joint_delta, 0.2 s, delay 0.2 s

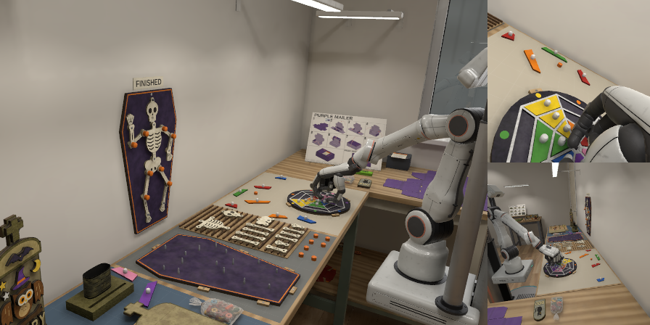R joints 30 -18 139 37 31 -65, 481 -132 23, 10 6 -99, 99 -12 10, 7, tips 25 48 154, 25 88 156, 9 64 89, -14 61 79, -31 59 72. Torso joints 306. Base. Camera -104 1407 641, 52 -81 -28, -83 -56 5

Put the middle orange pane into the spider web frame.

R436497454408540569501t500499501i500499500m499500511r501497511l501496509 B500500500
